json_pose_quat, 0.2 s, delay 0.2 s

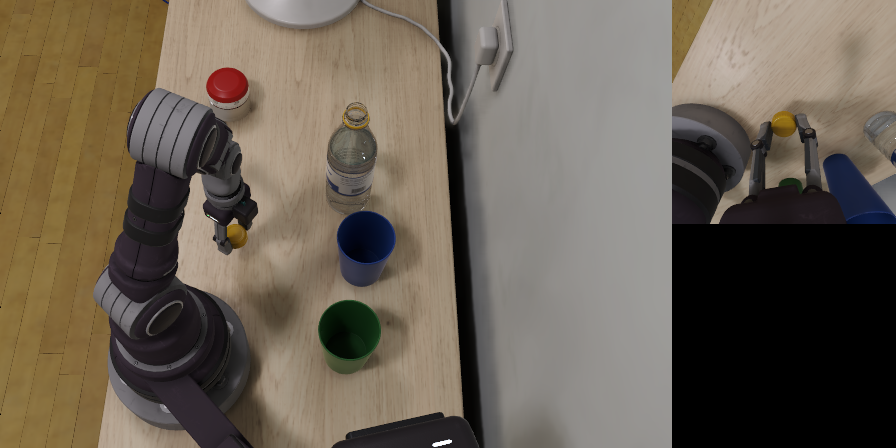R 152 70 63, 0 0 -100, 97 22 0, 31. Camera -42 -278 879, 33 29 -90, 72 -70 4
{"arm": {"position": [0.152, 0.070, 0.063], "rotation": [0.001, 0.623, 0.782, 0.002], "gripper": 0.031}}

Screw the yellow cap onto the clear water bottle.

{"arm": {"position": [0.202, 0.061, 0.163], "rotation": [0.000, 0.500, 0.866, 0.002], "gripper": 0.000}}
